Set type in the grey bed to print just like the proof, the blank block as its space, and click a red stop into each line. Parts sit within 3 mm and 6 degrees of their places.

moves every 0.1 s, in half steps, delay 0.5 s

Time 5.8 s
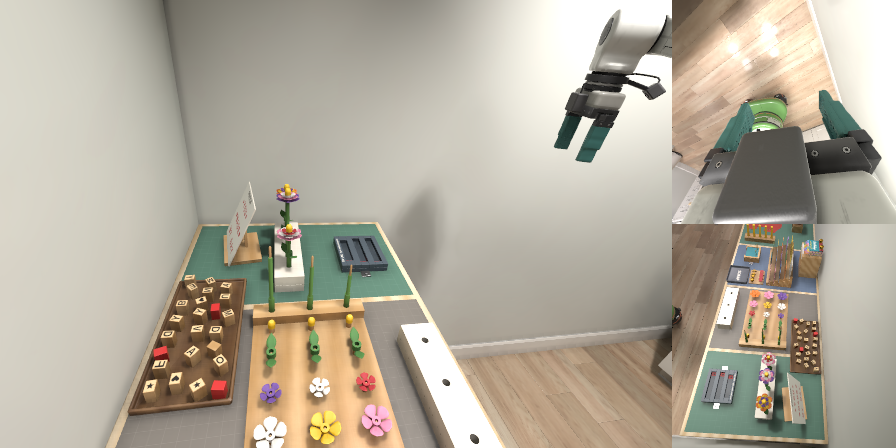C530 R636543420500600500517500599094e627494334

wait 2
B502498501
B505496503
B508494505
B511492506
B513490507
B515489508
B517487510
B520485512
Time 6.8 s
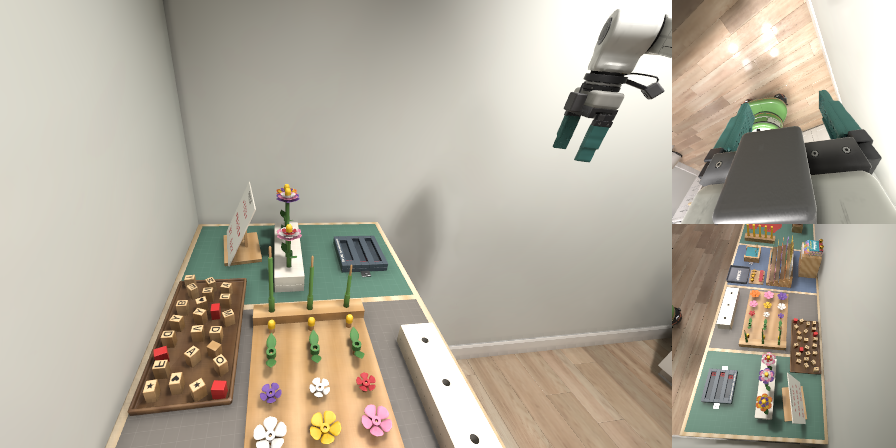C530 R634543420500600500517500599094e626494335

B522483513
R500500500 B524482513
B526481514
B528479516
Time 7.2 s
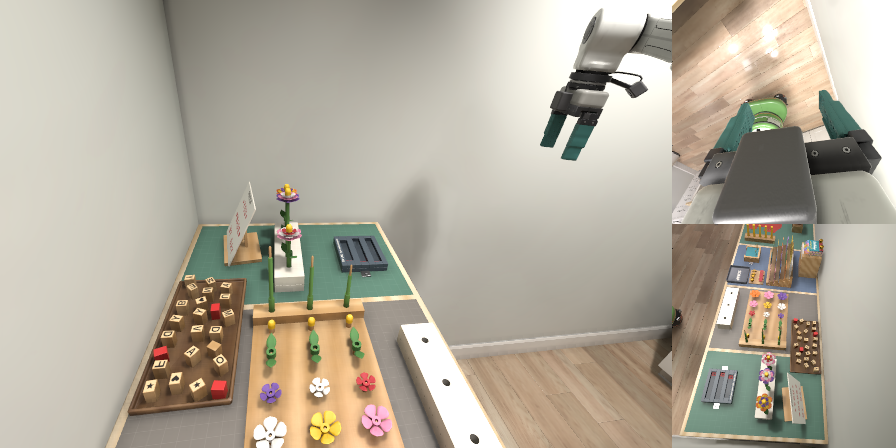C530 R627543421500600500514500599094e620494336

B530477517
B531476518
B533476519
B535475520
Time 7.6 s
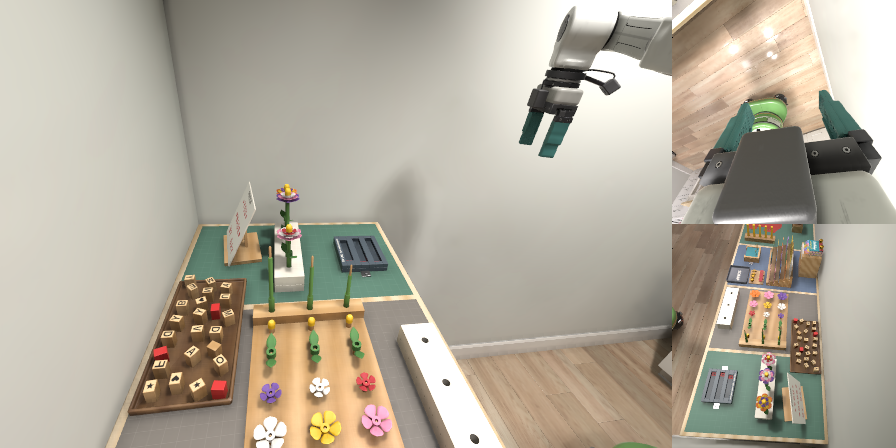C530 R615543423500600500511500599094e611494338

B536473520
B537472521
B537472521
B538472522
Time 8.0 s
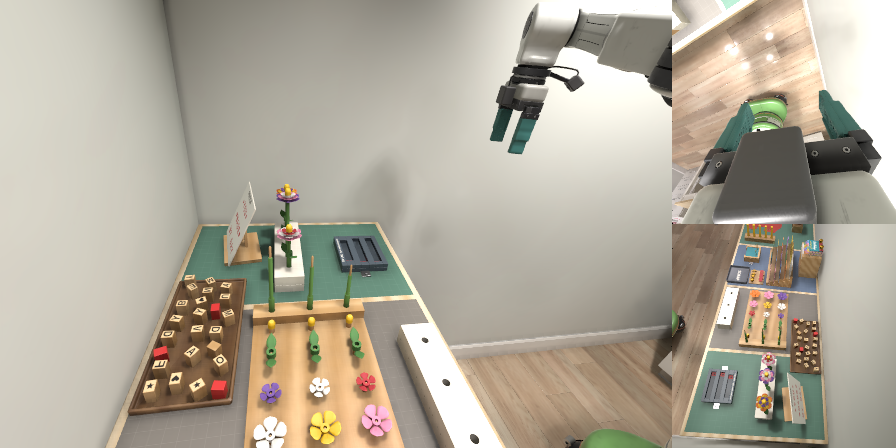C530 R597543425500600500506500600094e598494340

B539471522
B540470523
B540470523
B540471523
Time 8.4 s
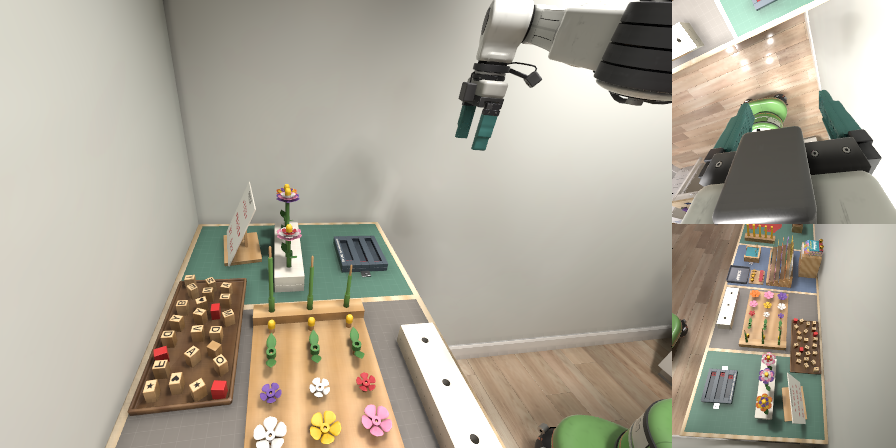C530 R577543427500600500499500600094e583494341

B540471522
B540470522
B540470522
B539471522
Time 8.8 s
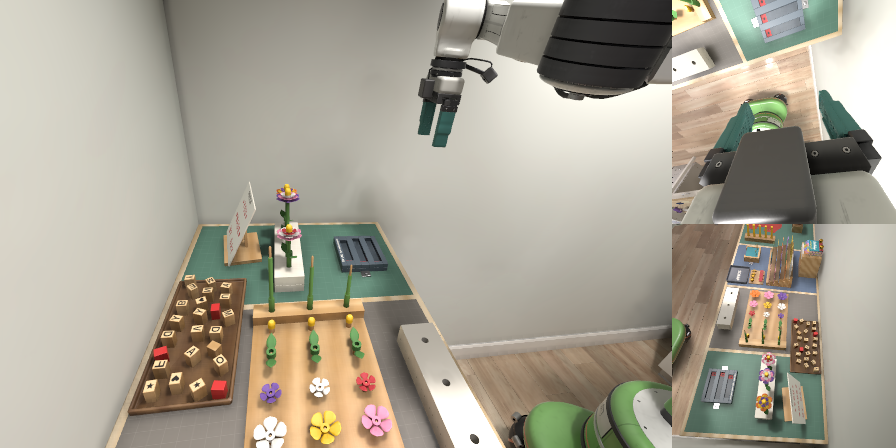C530 R554543426500600500493500600094e566494341

B539472522
B538472522
B536473521
B535474520
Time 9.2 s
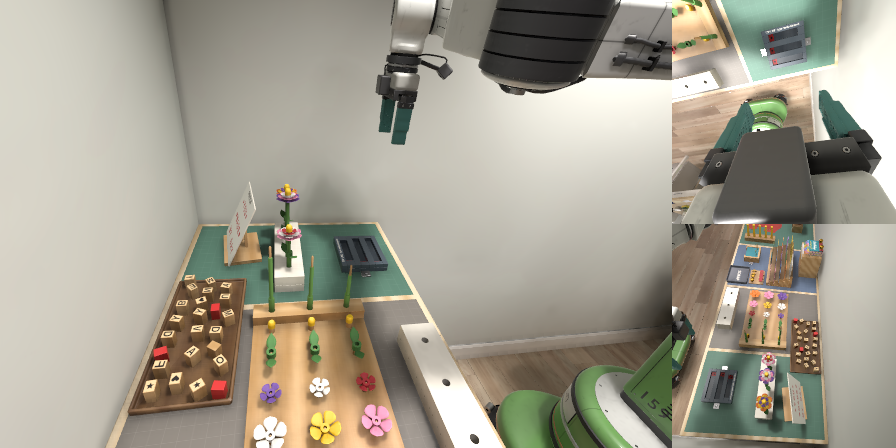C530 R530543425500600500486500599094e548494341

B534475519
B533476518
B531477517
B529478517
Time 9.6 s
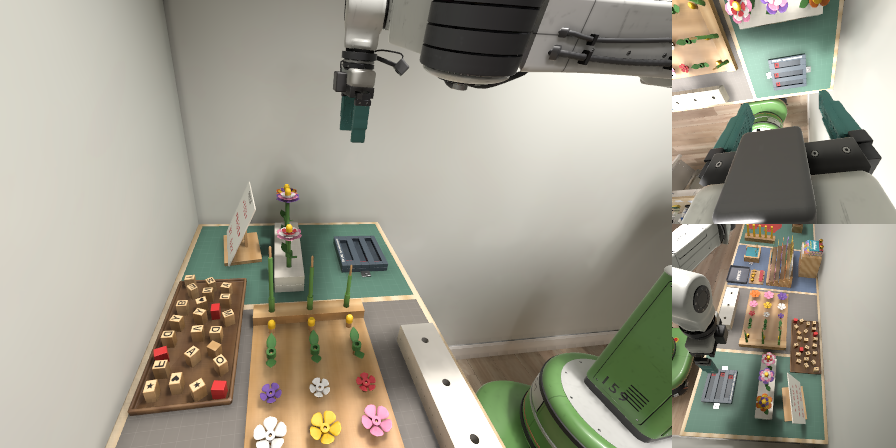C530 R508543421500600500479500598094e531494339

B527479516
B525481514
B523483513
B521484512
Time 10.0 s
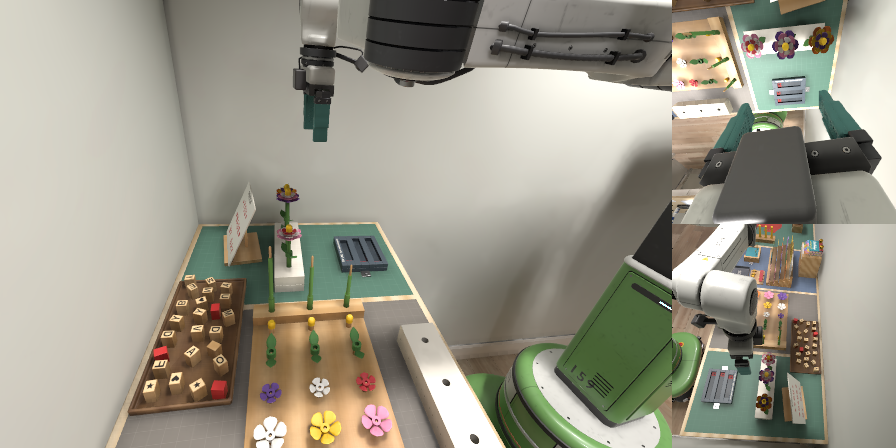C530 R490543418500600500474500597094e516494336

B519486511
B516487509
B514489508
B512491507
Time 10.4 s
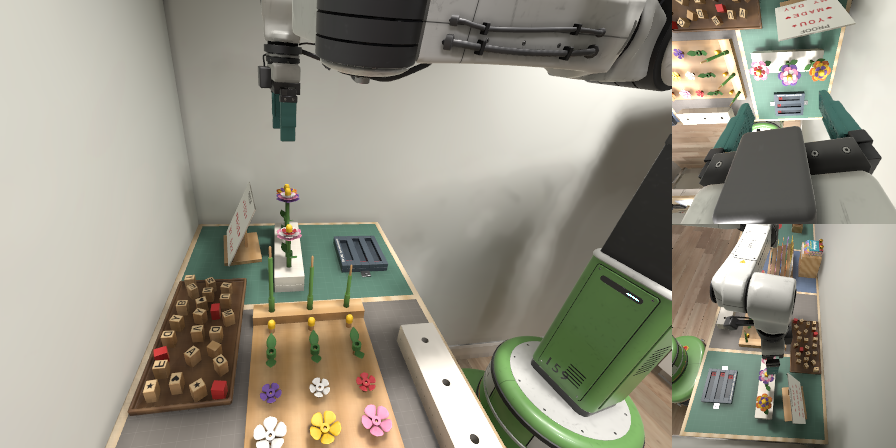C530 R473543413500600500469500595094e505494334

B509493505
B507495504
B504497502
hold
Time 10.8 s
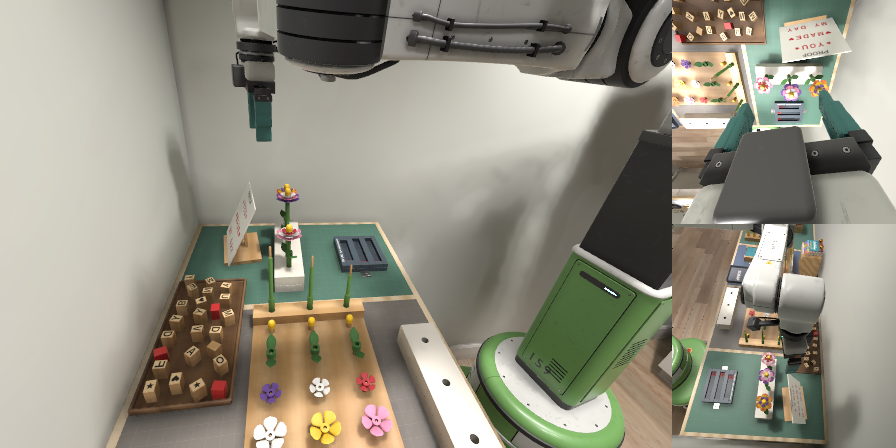C530 R463543410500600500466500594094e496494331

hold
hold
hold
hold
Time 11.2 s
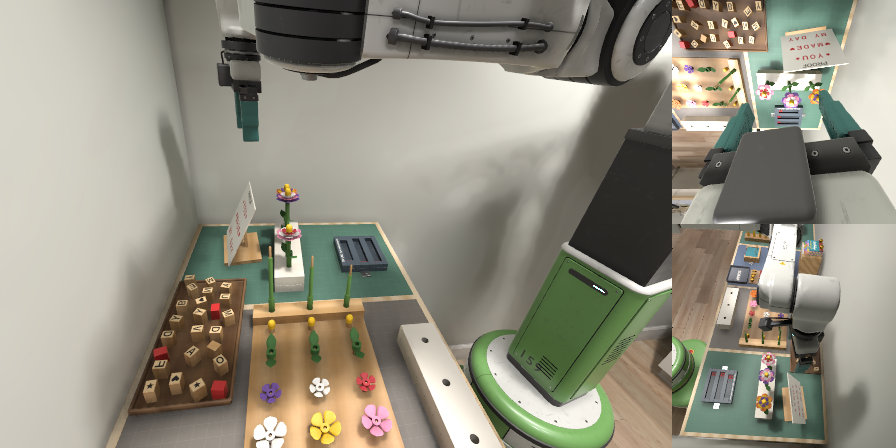C530 R457543408500600500464500593094e492494330

E498501
E481511
E454528
E426545
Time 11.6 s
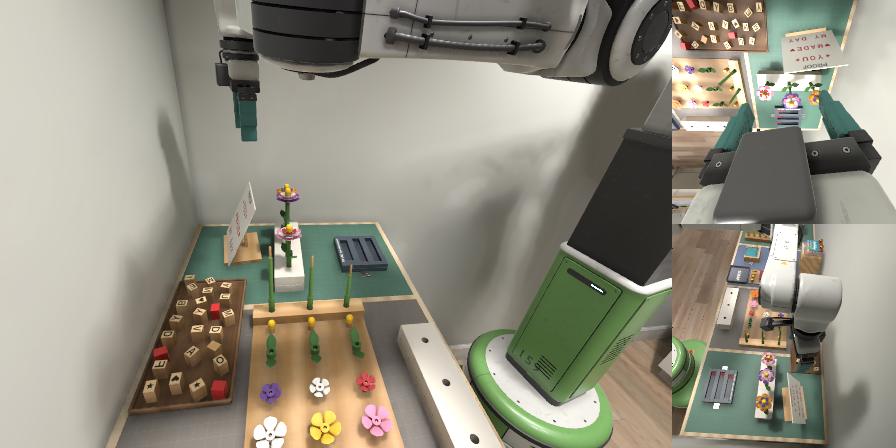C530 R456543408500600500464500593094e492494330

E414553
E423547
E451531
hold
hold
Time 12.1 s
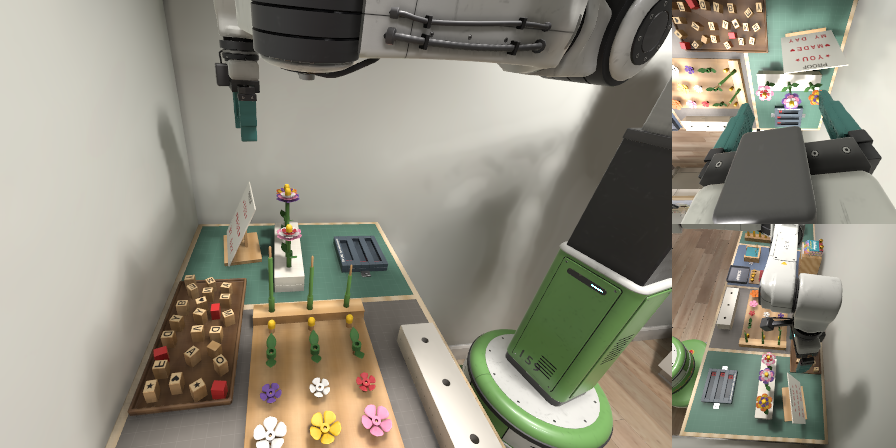C530 R456543408500600500464500593094e492494330

hold
hold
hold
hold
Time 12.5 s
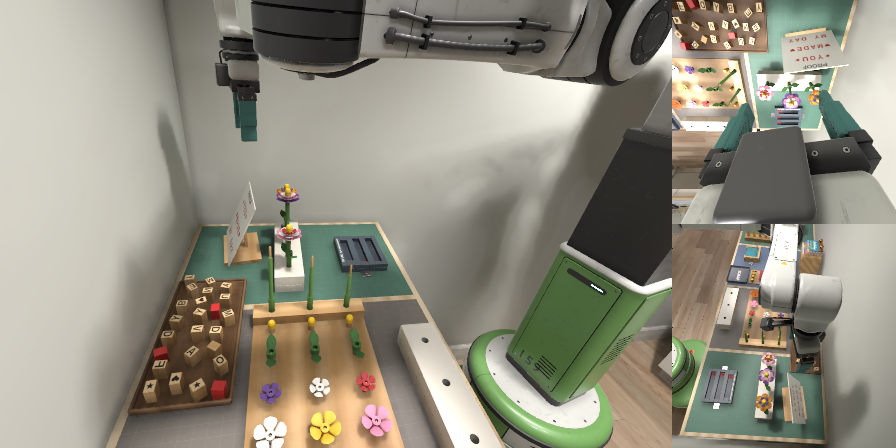C530 R456543408500600500464500593094e492494330

R501504486
R500512468
R498522444500498500500
R499530424
R499538404500496500500
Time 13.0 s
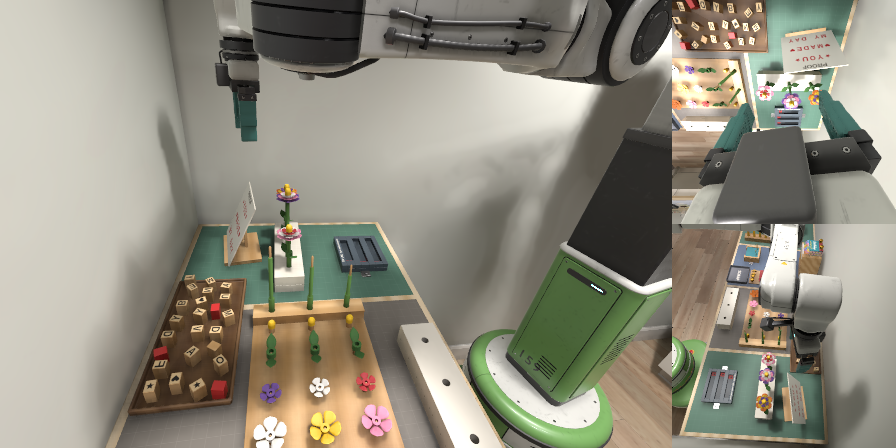C530 R456543408500600500464500593094e492494330

R498544390
R498546386500498500500
R498546386500496500500e557530426
R498544386e559530432
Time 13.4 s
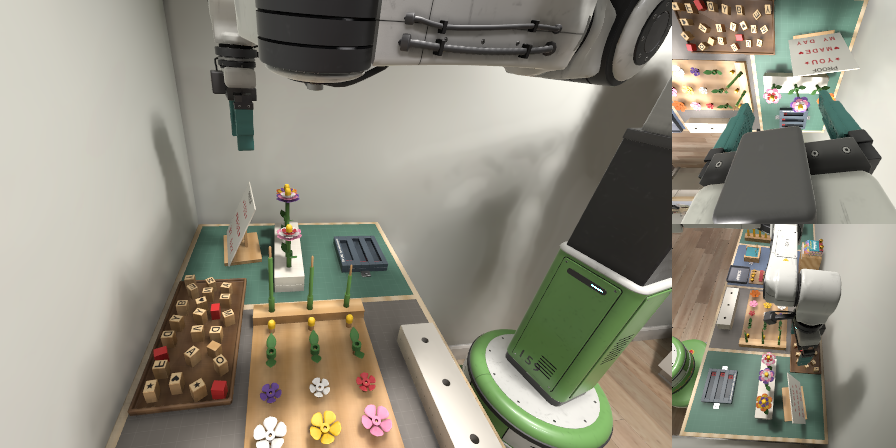C530 R456546399500600500463500593094e494495325

R498544388e558526440
R499538404500498500500
R499530424500496500500
R498520446
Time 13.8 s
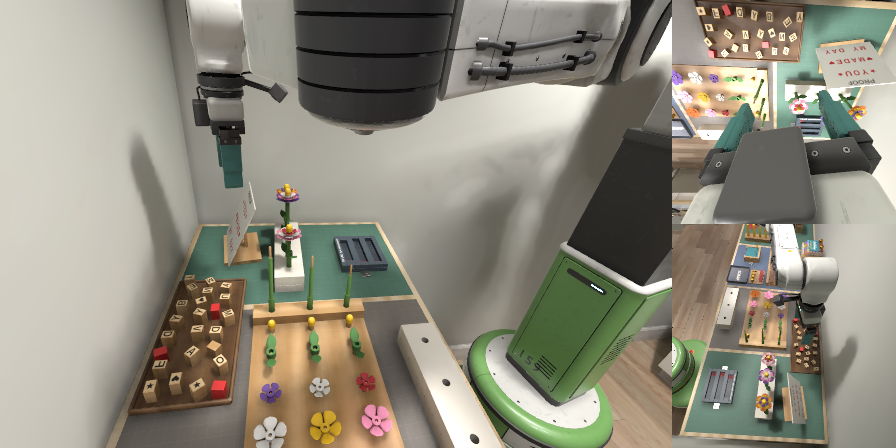C530 R456554379500600500462500592094e504500308

R500512466
R501506484
R499502492
R500500498
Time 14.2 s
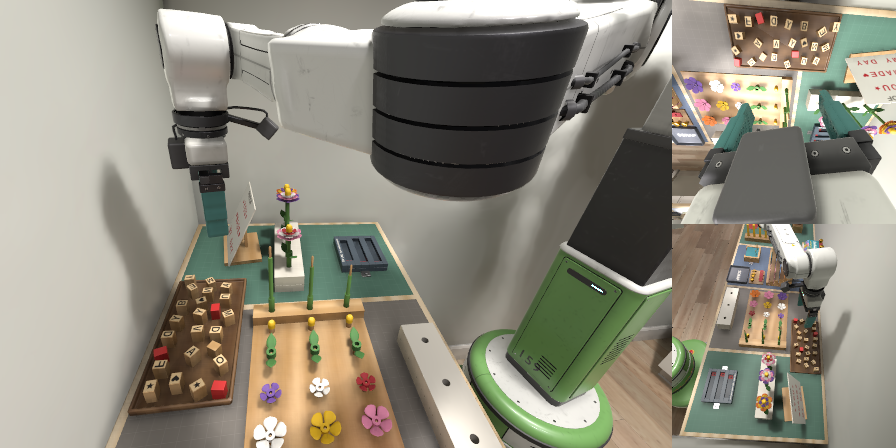C530 R455564355500600501460499591094e516506295

hold
R500500500
hold
hold
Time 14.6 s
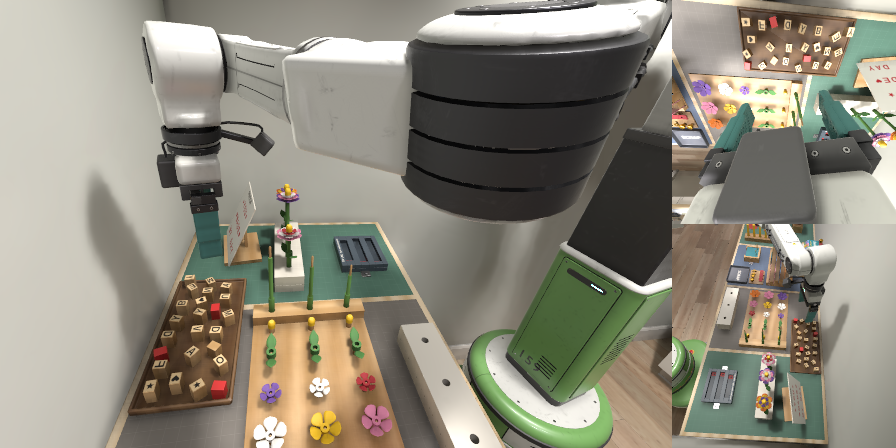C530 R455567348500600501459500591094e520507292

hold
R497510492500502500460
R493524484500504500460
R488544473500506500460
R484560465500510500500
R479576453500512500500
R474584448498514502460e508538505
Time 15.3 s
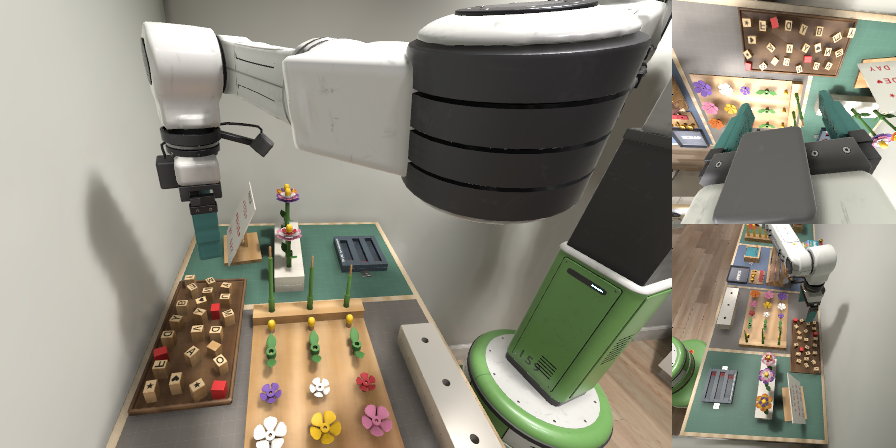C530 R455567348500600500459500591094e521507292

R474588444498516502460e507542510
R476588446500514500460e503540514
R479582453500512500466
R483576463500510502500
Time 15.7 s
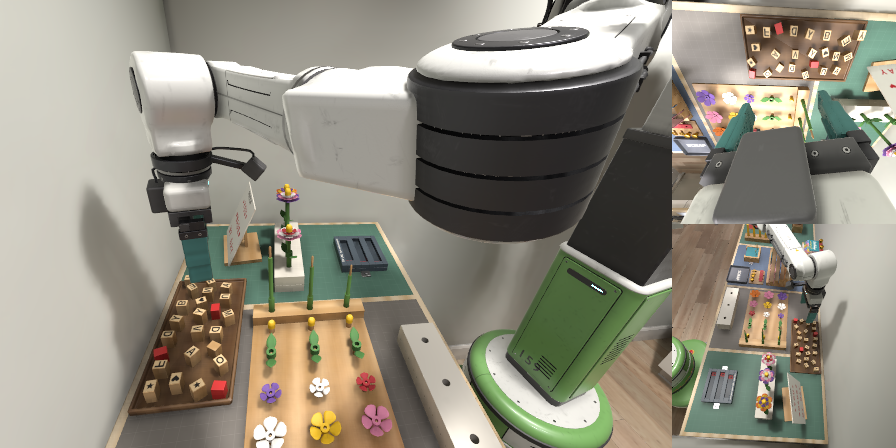C530 R453576342500600500463500593087e522510292

R488562475498508502500
R493548484
R495528492500502500500
R498514496
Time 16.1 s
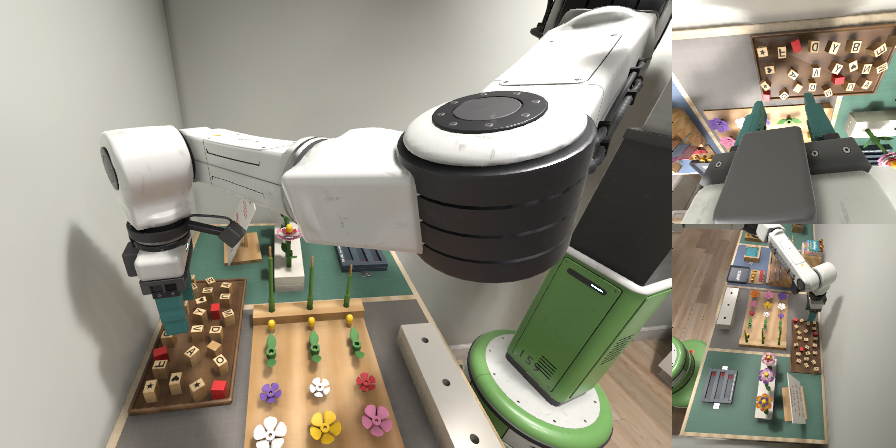C530 R447594331500600500473500596051e523519294

R500504498
hold
R500500500
hold
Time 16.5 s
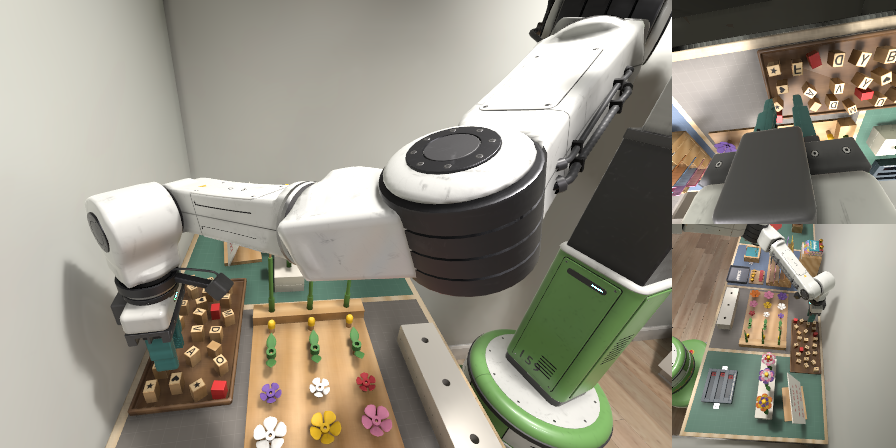C530 R444608325500600500479500598026e522524297

hold
hold
R500508502
R502520502500502500500
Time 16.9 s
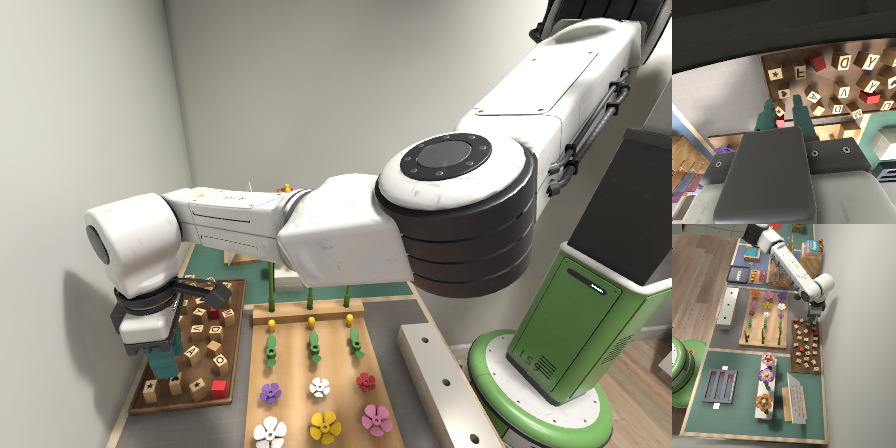C530 R444610324500600500479500598026e522525298

R502528502
R500528500
R500528502
R502526500
R500522500
R500518500
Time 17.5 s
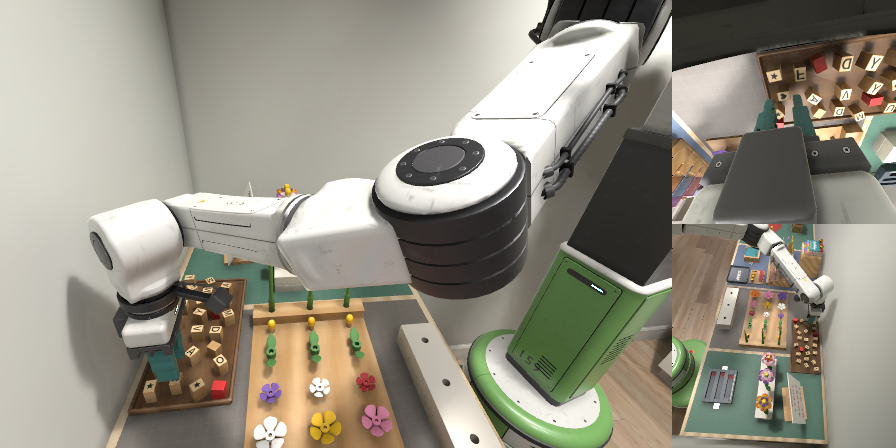C530 R444612325500600500480500598026e521526298

R500514502
R500508500500500500488
R500504500
hold
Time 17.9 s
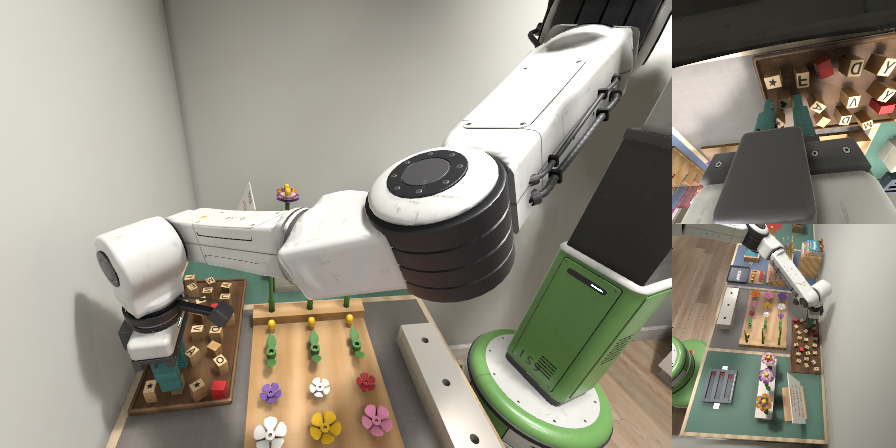C530 R444619324500600500480500598026e521529301

hold
hold
hold
hold
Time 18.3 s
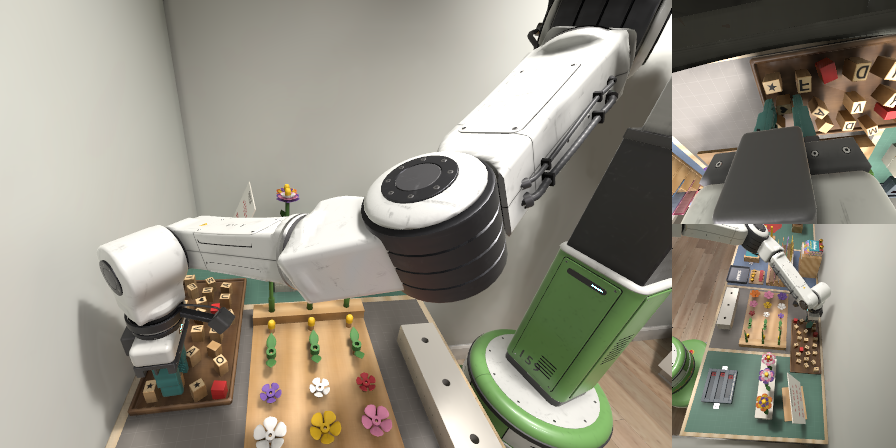C530 R444622324500600500480500598026e520530302

R500498500500500500494
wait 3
R500488500
R502474500
R502458498e509486483
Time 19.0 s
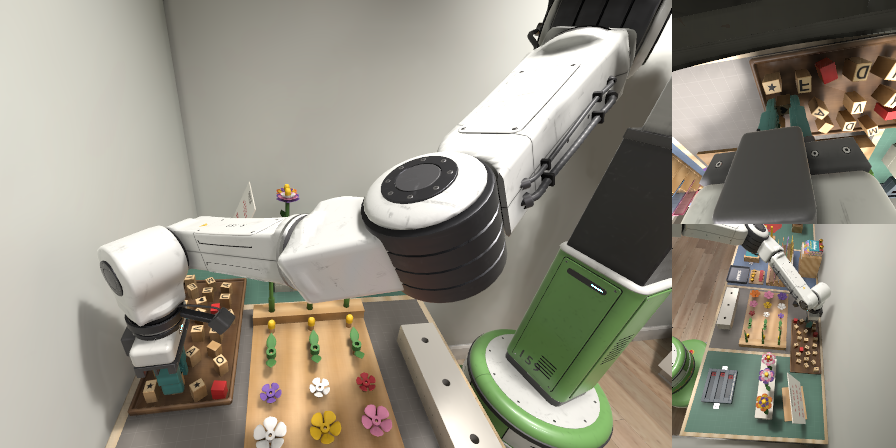C530 R444622325500600500480500598019e520530302

R502448500
R500436506
R503424510
R507410522500500500500
R512396533
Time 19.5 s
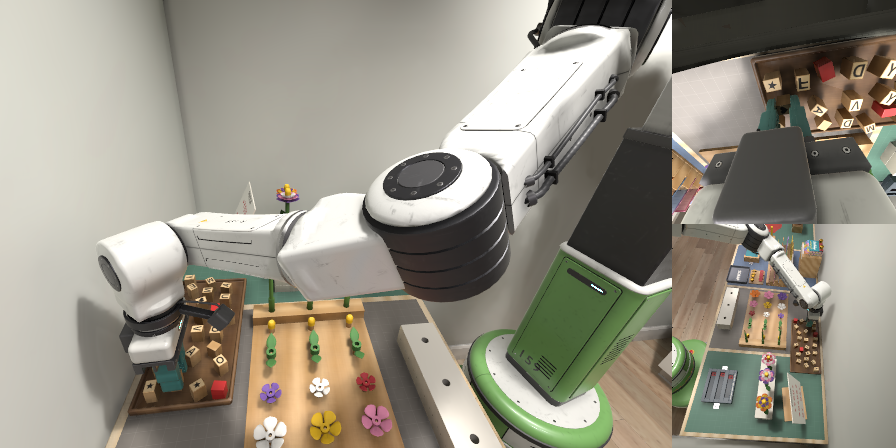C530 R444619325500600500480500598019e521529301

R522390553500502500500e501454480
R529392568500504500500
R534400584500506498500
R538406590500510498500
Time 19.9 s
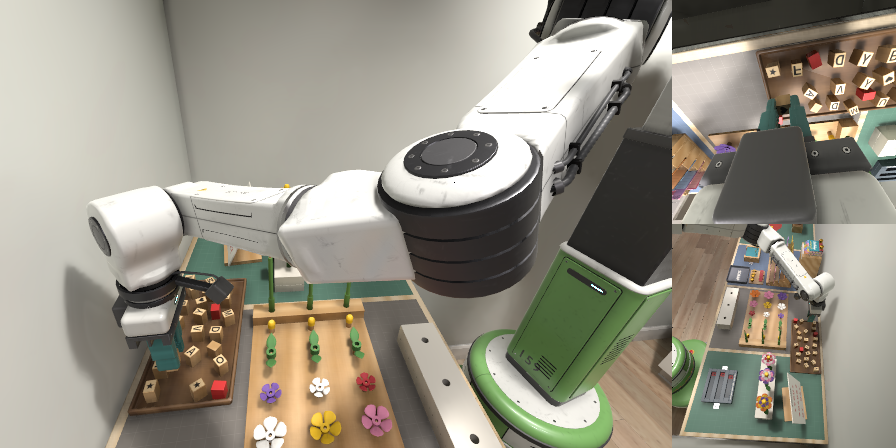C530 R445606325500600500480500598019e522523296

R543416599500514498500
R549426603502518500500
R556438608502524500500e470478524
R564448610500532498500e464480531
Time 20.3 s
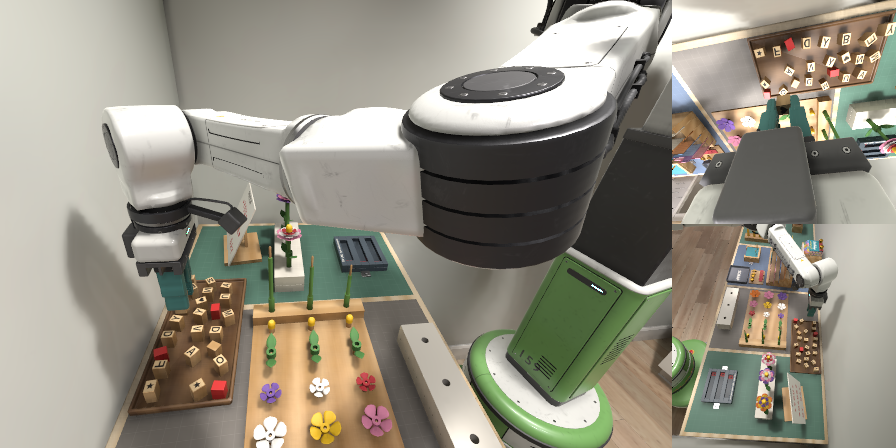C530 R449584336499600500481500598019e522513292

R572464609500538498500e461488539
R580480607500544498500
R585500602502550500500
R591516598502554500500
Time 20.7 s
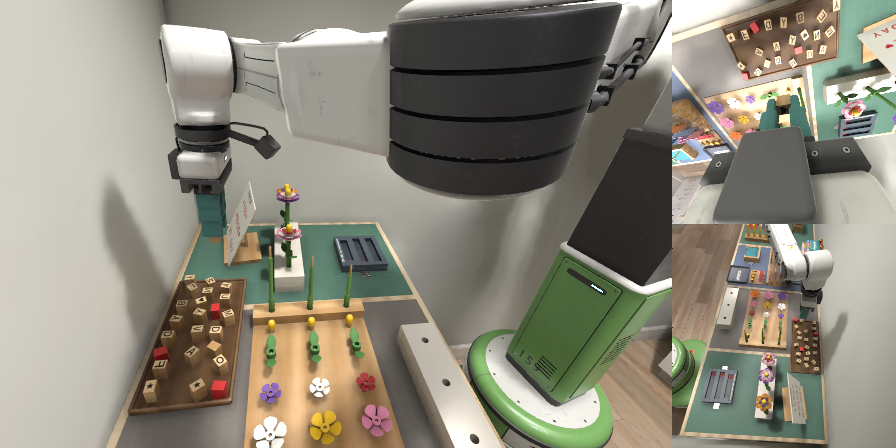C530 R458566356499600499491500600019e517504294

R594534590500558500500
R596548582500560498500e466534560
R595562574500562498500e472548558
R593572566502562500500
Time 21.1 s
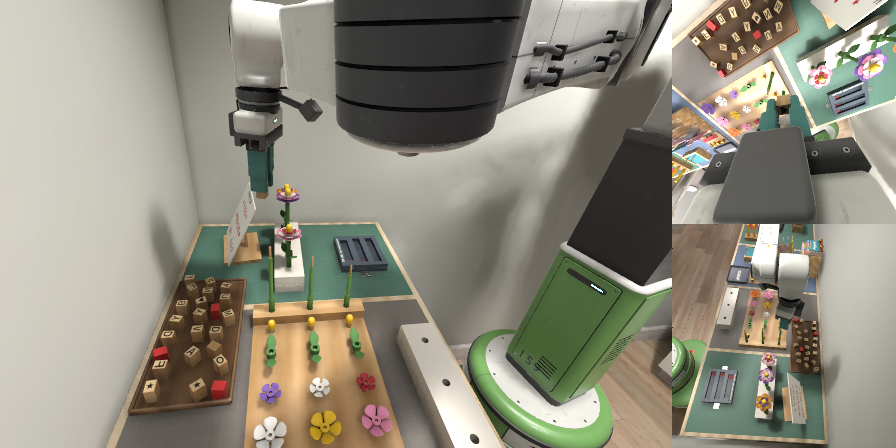C530 R473557379499600499518501598019e510501301

R590582560502562500500
R584590554500560500500
R576598549500556500500
R567602541500552500500e498560560
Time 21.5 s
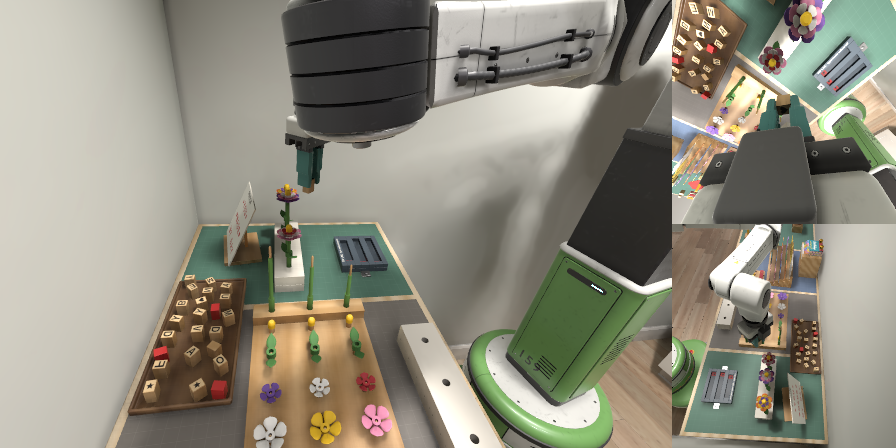C530 R492564398499600500557501582019e502505313

R552596528502538500500e507558544
R533582518502524500500e510546529
R517558509500514500500e507530518
R510536505500508500500
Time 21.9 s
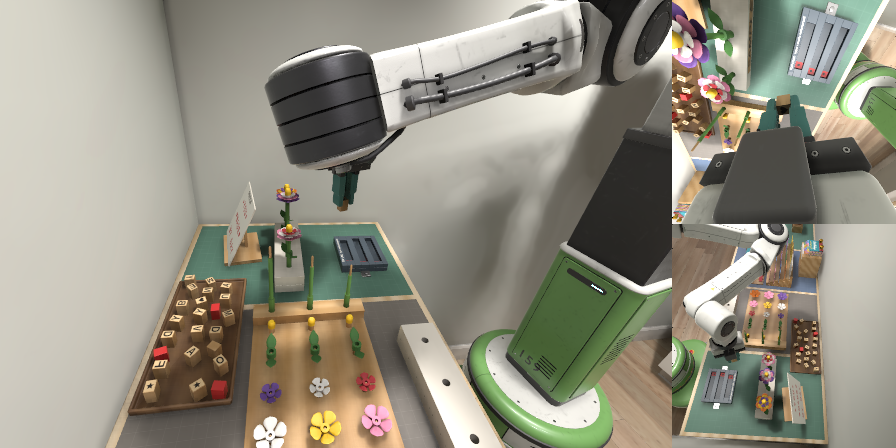C530 R509579410500600500584500554019e497515327

R504518504500504500500
R502508502
hold
R500500500
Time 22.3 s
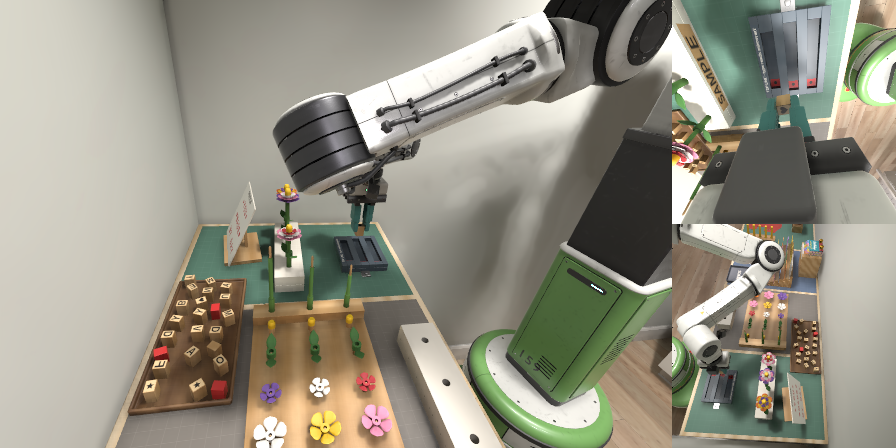C530 R522602418500600500598500522019e497527337

R500500500
hold
hold
R501498512
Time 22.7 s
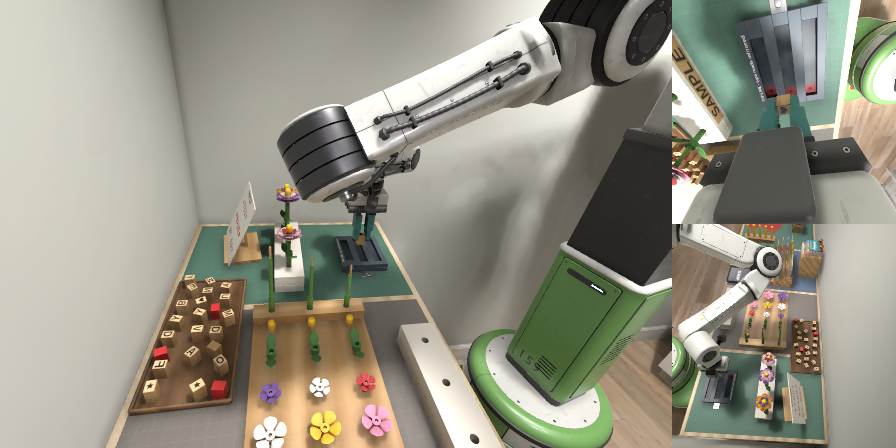C530 R524607419500600500598500518019e498529339

R500498526
R499500546500502500500
R500500560
R501502566e498514562
R498504560e502514556
R497510546e503512542
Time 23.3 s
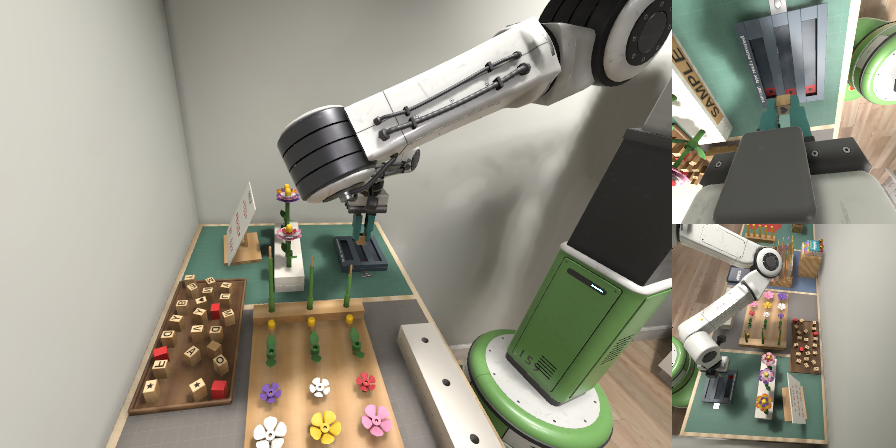C530 R524607419500600500598500518019e498530340

R500516530
R501520516
R500524506
R500526502
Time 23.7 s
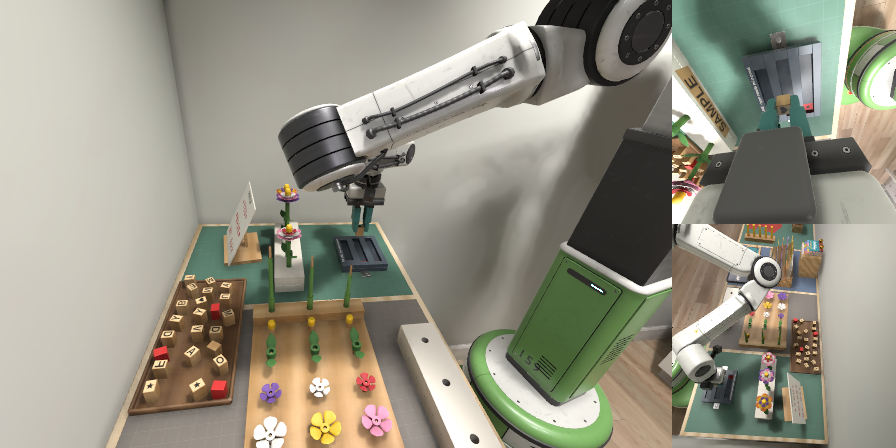C530 R524607431500600500599500517019e497531351

R500526500
R500518500
R500508500
R500502500
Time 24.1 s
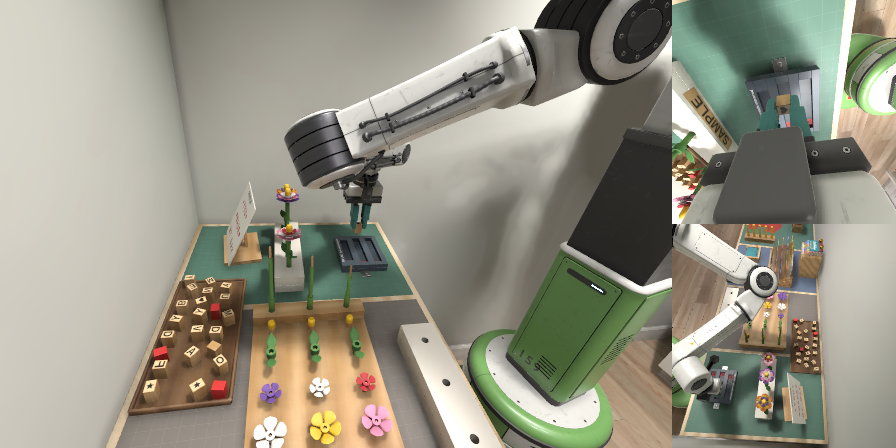C530 R523610438500600500599500517019e497534358

hold
R500500500
hold
hold
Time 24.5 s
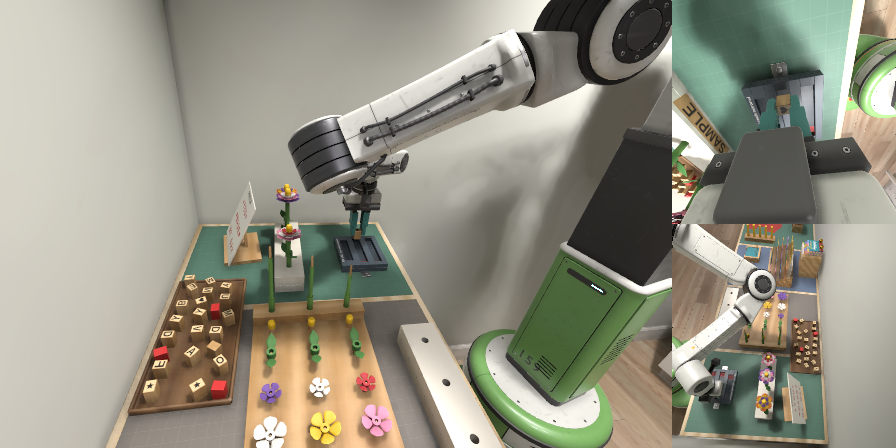C530 R523615438500600500599500517019e499536359

R500502500500502500500
R500504500
R500506500
R500510500
R500512500
R502510500
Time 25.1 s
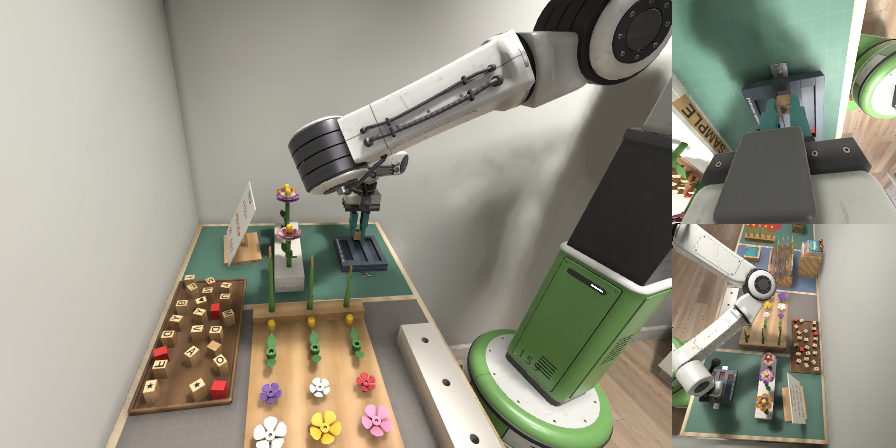C530 R523616438500600500599500517019e499536359

R500510502
R500510504
R500508506500500500510
R500504504500500500507e504508500
